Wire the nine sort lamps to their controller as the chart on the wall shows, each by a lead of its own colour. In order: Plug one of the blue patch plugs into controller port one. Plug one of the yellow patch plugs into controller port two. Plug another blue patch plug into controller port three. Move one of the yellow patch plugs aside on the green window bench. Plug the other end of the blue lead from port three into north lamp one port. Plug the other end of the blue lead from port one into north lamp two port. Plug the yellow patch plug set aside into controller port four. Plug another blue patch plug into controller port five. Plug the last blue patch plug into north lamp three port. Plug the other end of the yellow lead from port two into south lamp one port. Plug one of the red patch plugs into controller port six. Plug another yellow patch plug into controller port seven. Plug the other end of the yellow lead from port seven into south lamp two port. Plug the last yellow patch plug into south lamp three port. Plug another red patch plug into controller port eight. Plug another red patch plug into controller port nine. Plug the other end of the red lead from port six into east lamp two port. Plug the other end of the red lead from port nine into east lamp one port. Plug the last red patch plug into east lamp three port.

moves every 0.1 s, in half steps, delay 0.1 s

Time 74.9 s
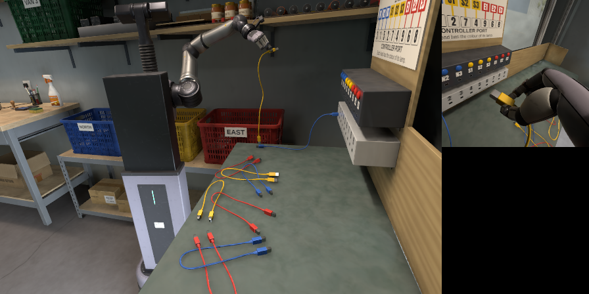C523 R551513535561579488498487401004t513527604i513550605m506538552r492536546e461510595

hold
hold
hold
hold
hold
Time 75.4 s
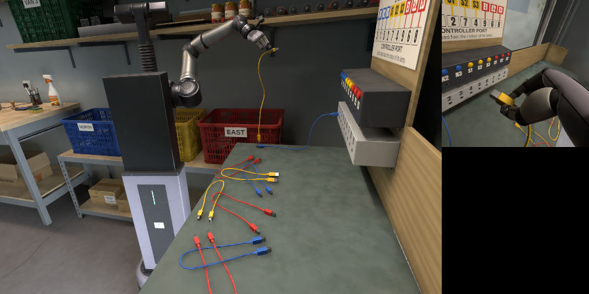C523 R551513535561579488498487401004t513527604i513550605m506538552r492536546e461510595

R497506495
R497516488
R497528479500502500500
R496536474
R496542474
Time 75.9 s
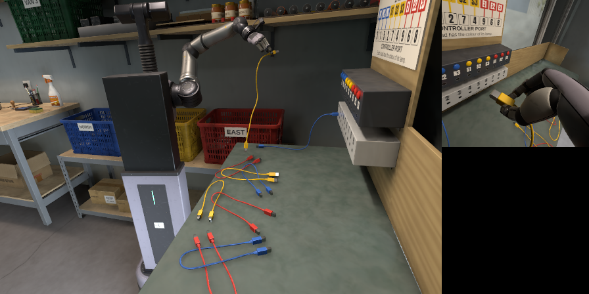C523 R551517532561579488497487401004t513527604i513550605m506538552r492536546e461510595

R497542479
R497538488
R497532495
R497528499
R497528499
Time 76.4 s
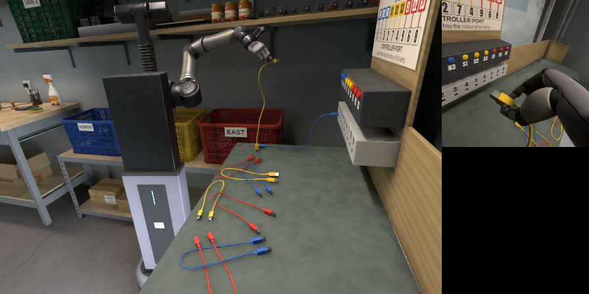C523 R551525530561579488497487401004t513527604i513550605m506538552r492536546e461512596

R497528499
R497530499
R503536498
R513544495
R532554488
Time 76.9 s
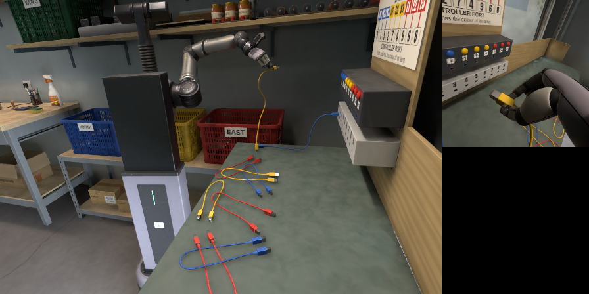C523 R552532529561579488497487401004t513527604i513550605m506538552r492536546e462513597

R552560481t500510497i502490496
R574562472
R590560468502500499500
R595562465t500512496i502489496
R595566465t501515495i502486495
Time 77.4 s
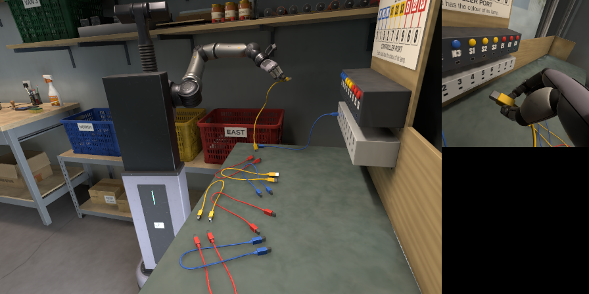C523 R568545524560579488497487401004t512527604i514550604m505538552r492536546e479514595

R590574468t502517493i503484493
R584580469t503520492i503481492
R579588472t503522491i503479490
R576592471t504524490i502477488
R573592473
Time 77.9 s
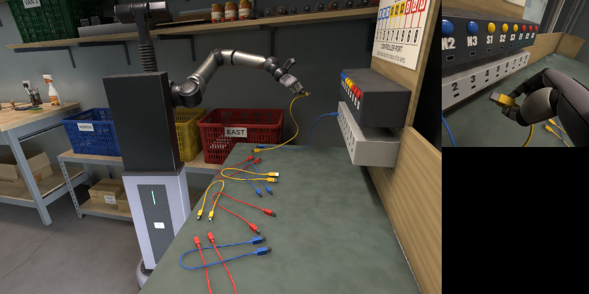C523 R586563517561579488497488401003t510528604i514549604m506538552r492536546e499521589

R571588474t506524489
R567580476
R567570479
R559554481
R549540485
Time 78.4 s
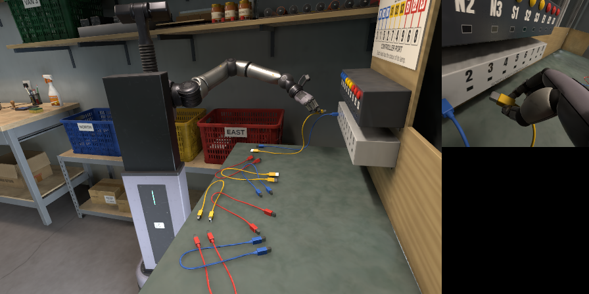C523 R602580512561579488497487401003t511528603i513549604m506538552r492536546e513534581

R535528489
R522518494t505521492i504480491
R512508497t504513496i502488495
Rt504509497i502491497
Rt503510497
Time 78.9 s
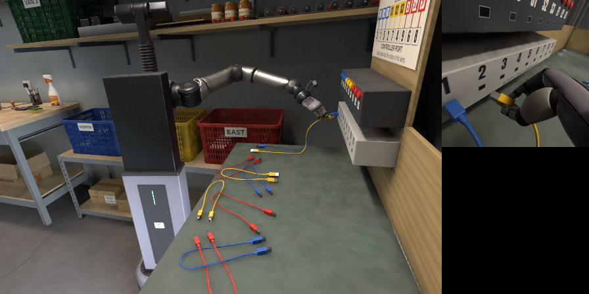C523 R607584511561579488497488401004t513527604i513549604m506538552r492536546e517539578

hold
hold
hold
hold
hold
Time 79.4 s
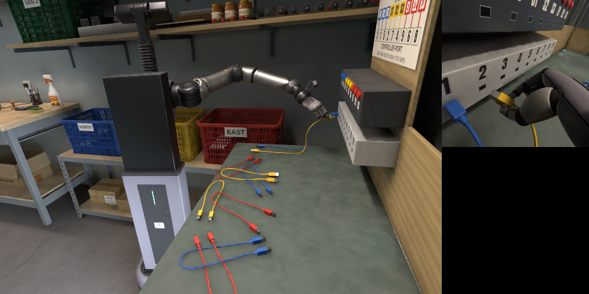C523 R607584511561578488497488401004t513527604i514550605m505538552r492536546e517539578

R497496502
hold
hold
R498498501
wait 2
R506502499504506500500
R514504496509510499500
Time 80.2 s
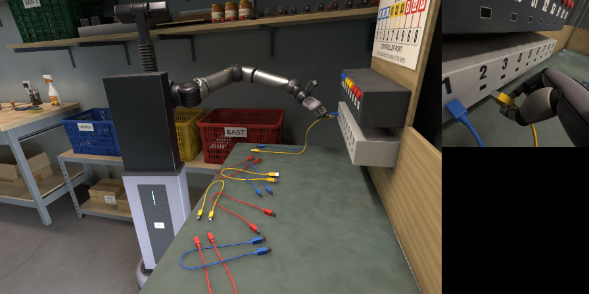C523 R607584511561578488497488401004t513527604i514550605m505538552r492536546e517539578

R521506497512512497500
R523506496513512499500
R519504496511508498500
R511500496
R505500497502502499500
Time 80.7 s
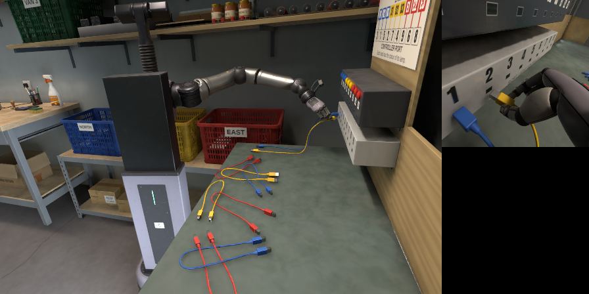C523 R612586510560579490489496401004t513527604i514550605m505538552r492536546e521541573

R501498497
R500498496
R499498494
R500496496
R501496497500502500500
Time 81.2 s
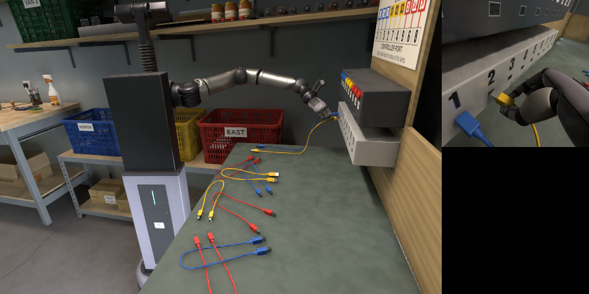C523 R612586509561579490488496401004t513527604i514550605m505538552r492536546e521542572

R500494504500512500500
R502490508500524500500
R504488514500534500500
R504486514500538500500
R503488512499528498500t502513496i501488496
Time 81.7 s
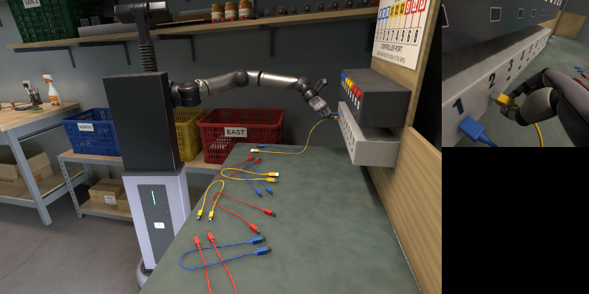C523 R613584511559579482475496403004t513527604i514550605m505538552r492536546e523547570

R501492506499518498500t503516494i502485494
Rt503518493i502482492
Rt504521492i504480491
R500498500500500500500t504523490i504478489
Rt505524489i505477488
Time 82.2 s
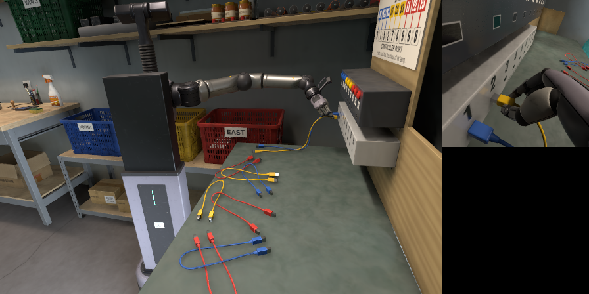C523 R613584511557579475464496407003t512528604i513550605m506538552r492536546e524548568

Rt505525489i505475488
hold
hold
hold
hold
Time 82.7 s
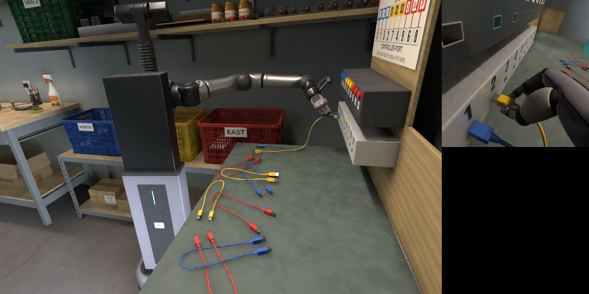C523 R613584511556579475465496407003t512528604i513549605m506538552r492536546e524548567

Rt506533482i507468480
Rt506534481i508467479
R500500500t506536480i508466478
hold
R499500498
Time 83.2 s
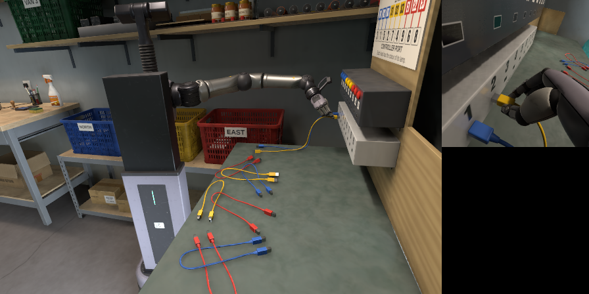C523 R614584511556579475465496407002t512529604i513549605m506538552r492536546e524548567

R501502497
R503502498t507534481
R505502497
R508500498
R510500497
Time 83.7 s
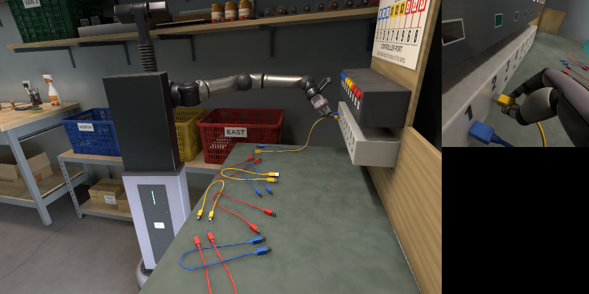C523 R614584511556579475464496407002t512529604i513549605m506538552r492536546e525549566

R510500497i508467479
hold
hold
hold
R506502499i508466478
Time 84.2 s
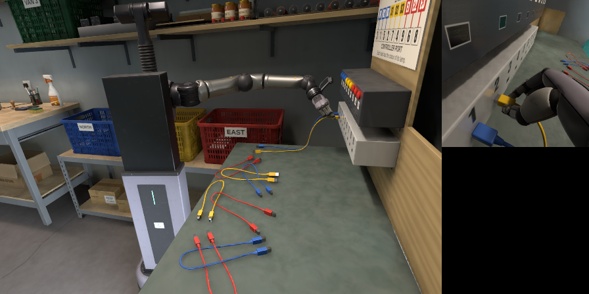C523 R615584511556579475464496407002t511529604i513550605m506538552r492536546e525549565

hold
R511502498t509535480i508465477
R515502498
R521504497
R526504496
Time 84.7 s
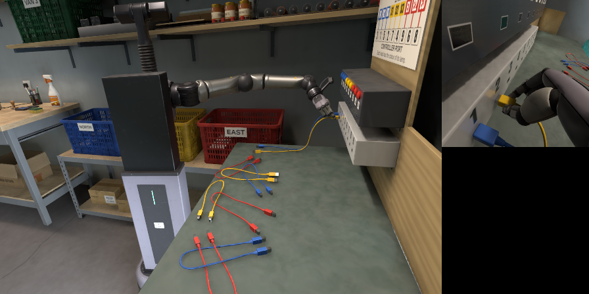C523 R615584511556579475464496407002t510529603i513550605m506538552r492536546e526550562

R527506495
R523506496t507535480
hold
hold
hold
